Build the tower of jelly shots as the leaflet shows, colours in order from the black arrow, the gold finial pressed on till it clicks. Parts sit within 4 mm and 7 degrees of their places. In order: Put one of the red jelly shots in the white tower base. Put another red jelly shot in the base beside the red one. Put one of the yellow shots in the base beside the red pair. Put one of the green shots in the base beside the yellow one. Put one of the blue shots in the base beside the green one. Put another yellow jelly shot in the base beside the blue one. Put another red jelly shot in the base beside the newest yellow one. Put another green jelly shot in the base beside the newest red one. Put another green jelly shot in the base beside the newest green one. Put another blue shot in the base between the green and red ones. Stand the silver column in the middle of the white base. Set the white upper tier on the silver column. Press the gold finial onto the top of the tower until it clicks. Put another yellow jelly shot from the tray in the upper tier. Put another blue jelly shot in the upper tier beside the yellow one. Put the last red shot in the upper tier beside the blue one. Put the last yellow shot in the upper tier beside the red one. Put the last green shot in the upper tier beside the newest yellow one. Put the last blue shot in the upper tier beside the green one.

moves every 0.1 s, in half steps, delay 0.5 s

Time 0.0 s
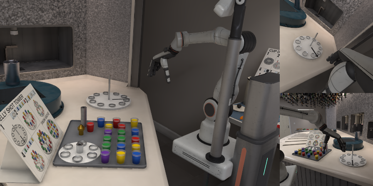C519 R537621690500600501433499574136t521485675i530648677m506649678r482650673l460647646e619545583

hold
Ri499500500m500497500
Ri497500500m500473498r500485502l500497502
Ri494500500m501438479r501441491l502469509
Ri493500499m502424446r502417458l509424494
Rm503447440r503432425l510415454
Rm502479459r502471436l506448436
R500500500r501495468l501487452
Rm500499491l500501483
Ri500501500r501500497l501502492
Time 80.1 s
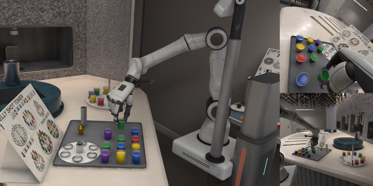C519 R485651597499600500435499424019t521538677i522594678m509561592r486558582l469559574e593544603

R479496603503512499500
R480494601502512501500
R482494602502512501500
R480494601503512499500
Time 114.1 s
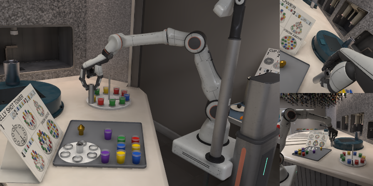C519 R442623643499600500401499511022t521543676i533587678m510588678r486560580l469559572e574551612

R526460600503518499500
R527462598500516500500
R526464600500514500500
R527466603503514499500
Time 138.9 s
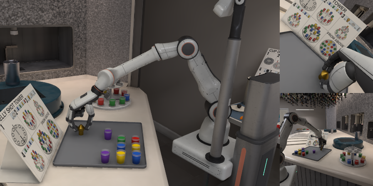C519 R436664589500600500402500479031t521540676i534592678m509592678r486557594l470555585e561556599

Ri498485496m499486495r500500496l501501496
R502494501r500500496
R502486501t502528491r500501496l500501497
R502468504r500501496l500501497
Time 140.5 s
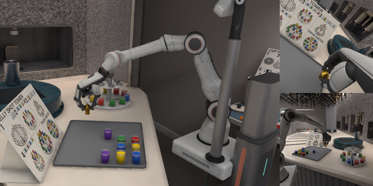C519 R441643618499600499400499494026t521543676i534591678m508590677r486560580l469559572e572551606

R521464601501520498500
R521464601503518499500
R521464601503518499500
R520462598503520499500
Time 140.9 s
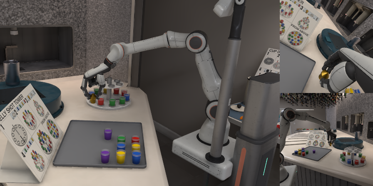C519 R445635640499600499400499508026t521543676i534591678m508590677r486560579l469559572e575550610

R519464600503518499500
R521464601501516498500
R522464599500516500500
R522464599502514501500
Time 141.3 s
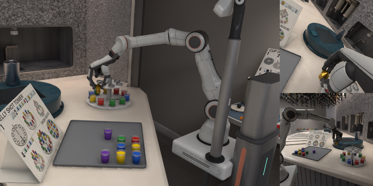C519 R449628662499600499402499522026t521543676i534591678m508590677r486560579l469559572e575551615

R520464598503514499500
R519466597503514499500
R518472590502512501500
R516484572502508501500
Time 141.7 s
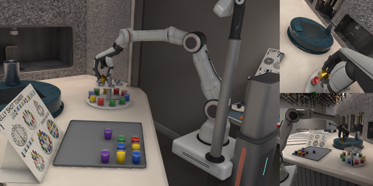C519 R453620685499600499406500535026t521543676i534591678m508590677r486560579l469559572e573554622

R513496551502506501500
R507504526
R505504508
R503502499
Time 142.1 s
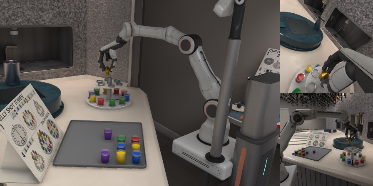C519 R457613706499600499410500544026t521543676i534591678m508590677r486560579l469559572e569559631

hold
hold
hold
R506504499502500501500
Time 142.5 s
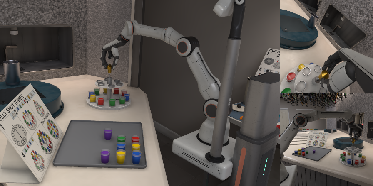C519 R458614713499600500411499546026t521543676i534591678m508590677r486560579l469559572e568562635

R506510499501500503500
R506512499
R504510500
R503508499
R503508499t501527491i497485495m500487494
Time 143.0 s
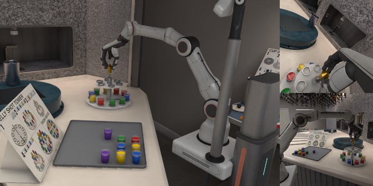C519 R458614713499600500411499546026t521543676i534591678m508590677r486560579l469559572e569561634

R503512499
R503514499
R503516499
R503514499
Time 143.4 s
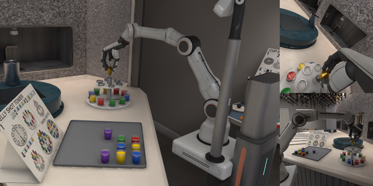C519 R459617713498600500411498546026t521543676i534591678m508590677r486560579l469559572e569560634

R503514499
R503516499
R503522499
R503526499
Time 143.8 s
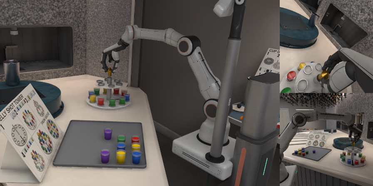C519 R459620713498600500411498546026t521543676i533590678m508590677r486560579l469559572e569560634

R503530499
Rt504528491i498486496m500487495
R503522502
R503512502
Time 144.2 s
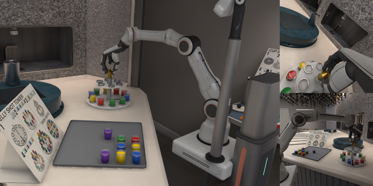C519 R459622713497600501411497546026t521543676i533590677m508590677r486560579l469559572e569560634

R503504499
R503494499
R503490499
R504488500
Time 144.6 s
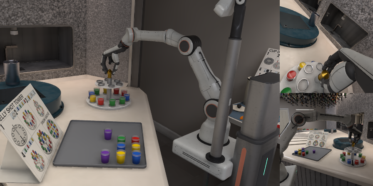C519 R459623713497600501411497546026t521543676i534590678m508590677r486560579l469559572e570560634

hold
hold
R503494499t501515496i499493498m500493497
R503496499t500499500i500499500m500499500
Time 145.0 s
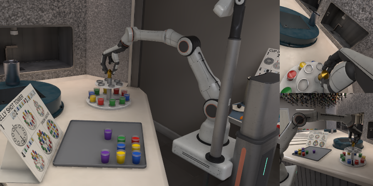C519 R459622713498600500411498546026t521543676i534590678m508590677r486560579l469559572e569560634

R503498499i500501500m500501500
Rt500499500i500502500m500501500
Rt500499500i500502500m500502500
R503498499t500498500i500502500m500503500
R503496499t500494500i500505500m500507500r500500504l500498504
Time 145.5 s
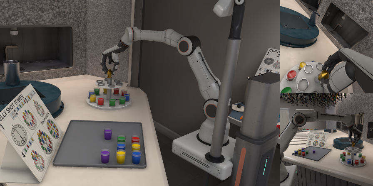C519 R459622713498600500411498546029t521541676i534591678m508591678r486560579l469559572e569560634

R503490499499500497500m500505500r500498505
R503476499r500496506l501497505
R501462498m501501500r500498508l501499506
R503448492i500501500r500500506
R505446484500498500500r500501505l500500504
R509458475500494500500r500500503
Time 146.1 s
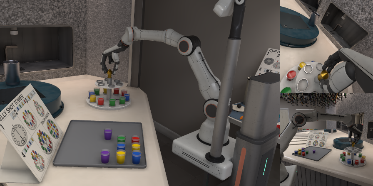C519 R459622713498600500411498546039t521536676i534597678m508597678r486560582l469558574e569560634

R508474469500494500500l501500502
R505488477498496499500r500499502l501500502
R503494488
hold
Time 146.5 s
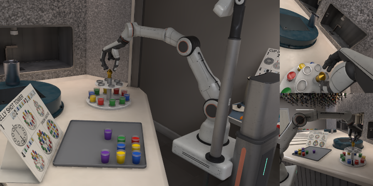C519 R459613712499600500411499546043t521534676i534599678m509599678r486558590l469556581e569560633

R504498498500500500500
hold
hold
hold
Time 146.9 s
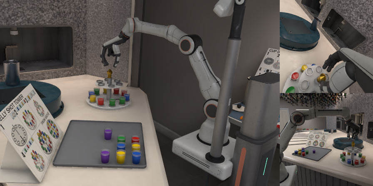C519 R460608707499600500410499543044t521534676i534599678m509599678r486557593l470556584e571558631

Rt500495502i499507502m499495497
Rt500480503i496522503m498476481
Rt500466502i492536501m498467457
Rt501463498i490537496m500474445
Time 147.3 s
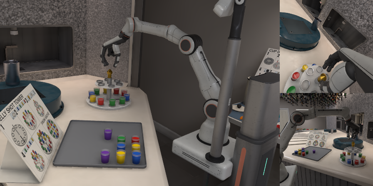C519 R460608707499600500410499543044t521534676i534599678m509599678r486557594l470556584e571558631

Rt501472496i492524495m501489453
Rt500484496i495512496m501496478
Rm501498491
Rm501500495
Rt500499500i500501500
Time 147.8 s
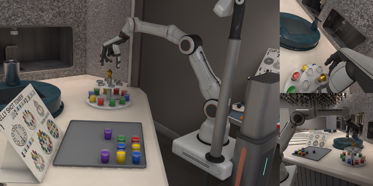C519 R460608707499600500410499543079t521501679i526636680m507565633r486557594l470556584e571558631

hold
hold
hold
R503494499t500510501i500488502
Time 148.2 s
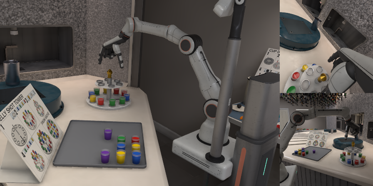C519 R460608707499600500410499543098t521485675i521648676m509561607r486557594l470556584e571558631

R503490495500498500500t500515501i500483502
R507488478500494500500t500515501i500484501
R510490454500490500500t500513500i500488500
R515496429500486500500t500514500i500488500
R519506410500484500500t500514500i500487500
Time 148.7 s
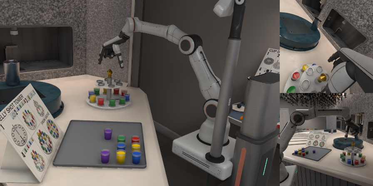C519 R460608707499600500410499543095t521487676i521645677m509562605r486557594l470556584e571558631

R520512401500480500500t500512500i500488500
R520514399500478500500t500511500i500488500
R521516397498478499500t500510500i500488500
R521518397498478499500t500509500i500490500
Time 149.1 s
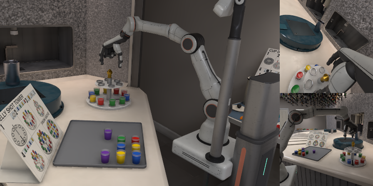C519 R461607697499600500407499536065t521507676i521624678m509562605r486557594l470556584e575554626

R520518399498478499500t500509500i500495500
R521518397498476499500t500501500i500497500
R522518398497476498500t501510499i501486498m500500497r500501497l500500498
R520520399496476500500t500502500i500499500m499500500r500501500l500500501
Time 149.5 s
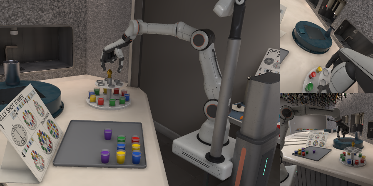C519 R465610675499600501402499521042t521522677i521608678m509562605r486557594l470556584e585547615

R520522399497474501500t501509499i501493499m500500499r500500499l500500499
R521522400498474499500t500498501i499506501m500500502r500500502l500500501
R520522399498474499500
R520522399497472498500
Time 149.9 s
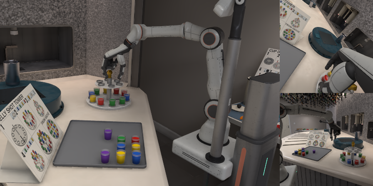C519 R470615652499600501400499504030t521530676i522599678m509562604r486557593l470556584e594544607

R520524399497472498500
R519524400496474500500i500501500
R519526400497474501500
R520526399497474501500
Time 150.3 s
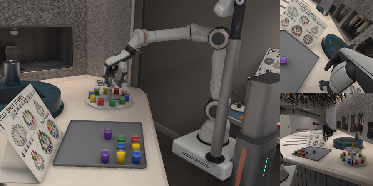C519 R473620630499600502401499485027t522533677i522600678m509562605r486557594l469556584e601543602

R520526401497474501500
R519528403497476498500
R519528400497476498500
R517530402497478501500
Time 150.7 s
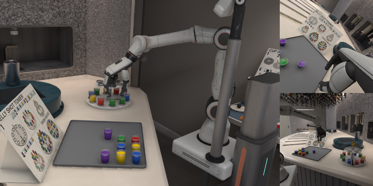C519 R477626608499600501407500465029t522531677i522602678m509562605r486557594l469556584e606543599

R519530400497478501500
R519530400497480501500
R517530402497482501500
R517532402496482500500
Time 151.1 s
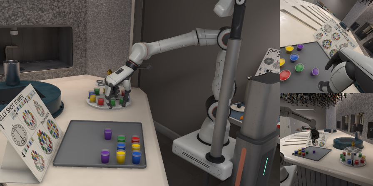C519 R482633586500600501415500448029t522531677i522602678m509562605r486557594l469556584e607543599

R517532402496482500500
R518534405497482501500
R517534406497484501500
R515532410497486501500
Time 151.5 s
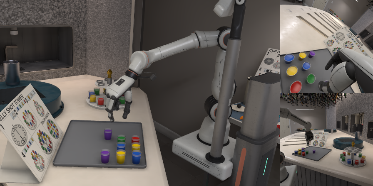C519 R485640563500600502424501435029t522531677i522602678m509562605r486557594l469556584e605543598

R513528428496488502500
R511526450496492502500
R504518474496496500500
R501510491
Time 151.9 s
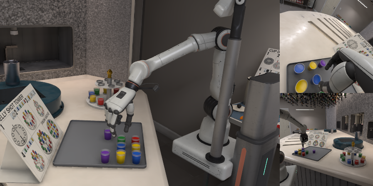C519 R489648542500600501433501425029t522531677i522602678m509562605r486557594l469556584e599543596

R498502499497500501500
R499500502
hold
hold
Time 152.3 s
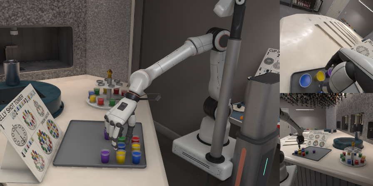C519 R492654530500600501439501421029t522531677i522602678m509562605r486557594l469556584e594544593

hold
hold
hold
R501500503
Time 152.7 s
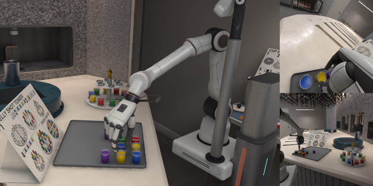C519 R491654530500600500439500421029t522531677i522602678m509562605r486557594l469556584e594544593

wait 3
R502512501
R502524501
R502532501
R502528501t500505500i500497500
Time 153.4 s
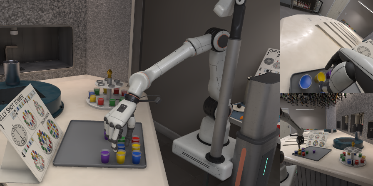C519 R491655530500600500439500421029t522531677i522602678m509562605r486557594l469556584e594544593

R502522501t500507500i500495500
R502512501i500495500
R502506501t499506500i499495500
Rt499501500i499494500
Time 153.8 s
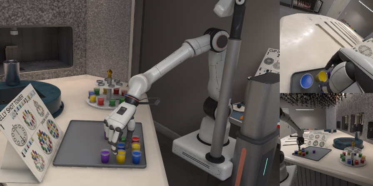C519 R491659530500600500439500421029t522531677i522602678m509562605r486557594l469556584e592545592

Rt500504499i500496499r500500499
Rt501508498i501492498m500500497r500500496l501500497
Rt501514496i502489497m500499495l501501496
Rm500500495r500500496
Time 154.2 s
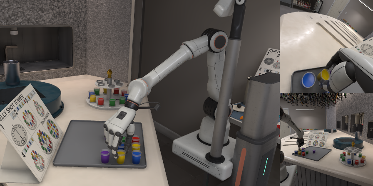C519 R491663530500600500439500421020t522538677i522598678m509562605r486557594l469556584e590545591

Rt501514497i502487497m500500495r500500496l501501496
R501494503t501513497m500500496r500500496
R501488503m500500496r499500496l500501497
R501470503m500500496r499501496l500501497
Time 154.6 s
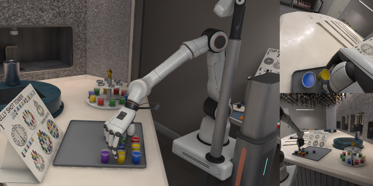C519 R491663530500600500439500421018t521539677i521596678m509562602r486557591l470556582e590545591

R502452504m500500496r500501496l500501497
R503432518500504500500m500500496r500501496l500501497
R502422537500508500500m500501496r500501497l500501497
R502426563500512500500
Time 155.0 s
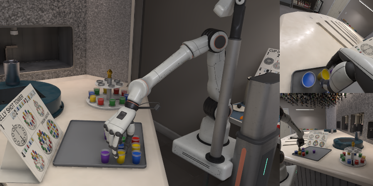C519 R491662530499600500439499421018t521540676i522596678m509562597r486557586l470557578e590545591

R503438585501514498500m500502498r499502498
R504450595501516498500
R503456599501518498500
R504460602502520497500
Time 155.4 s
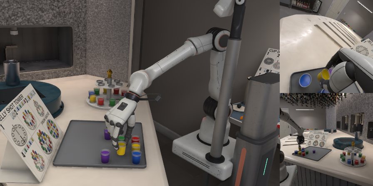C519 R491648534499600499436499423018t521540676i522596678m509562591r486558581l469559574e598543595

R503462604502520497500
R503466604503520499500
R502468605503520499500
R500468604504520498500
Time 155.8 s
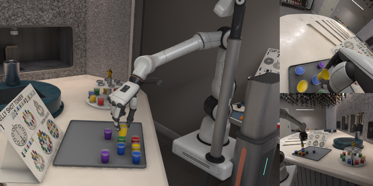C519 R492637554498600499427498431019t521540676i522596678m509564589r485560580l469559573e610543599

R499470606504522498500
R499470606504522498500
R499472606504524498500
R496474607503524499500
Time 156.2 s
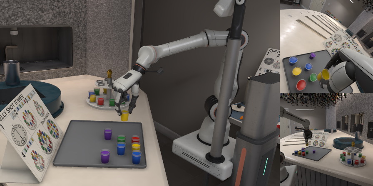C519 R492629576498600498418498443019t521540676i522596678m509564589r485560580l469559573e618543598

R495476608503524499500
R494478606501526498500
R492478606503526499500t502513497r500502499
R490480608503526499500
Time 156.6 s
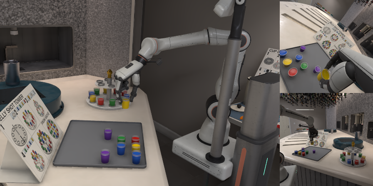C519 R491622599499600499409499458019t521540676i522596678m509564589r485560580l469559573e619543596

R490482608503526499500
R490484608503526499500
R489484607503526499500
R485486609503526499500
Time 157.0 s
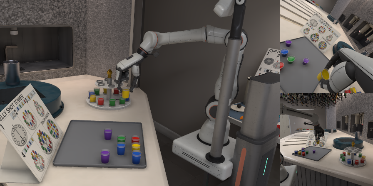C519 R489617622499600499403498476019t521540676i522596678m509564589r485560580l469559572e616543596

R485488609503526499500
R483490608503524499500
R483492605504522500500
R482494607504522500500
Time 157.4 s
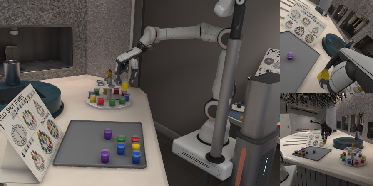C519 R487613645499600499400499496019t522540676i522596678m509564589r486561579l469559572e608543599

R482494607502522501500
R482496607502520501500
R480498606504518500500
R478498605504518500500
